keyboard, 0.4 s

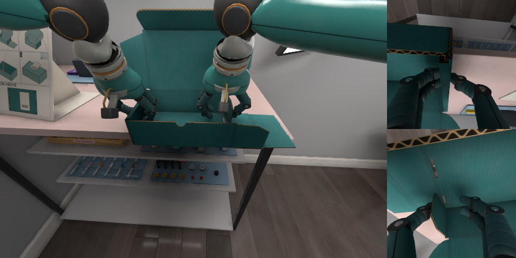R 69 207 339, 3 91 42, -99 -3 13, 45, tips 0 -40 145, 12 23 146, -12 23 147. L -143 209 328, 0 91 42, -100 -1 3, 3, tips 0 2 143, 12 -18 144, -12 -18 146. Base. Head 0 38. Camera 1047, 0 62 79, 100 0 0

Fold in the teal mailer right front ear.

R> a22 r11 s3 i2 q21 l3 x2 thumb 0 2 0 index 0 1 0 L> x3
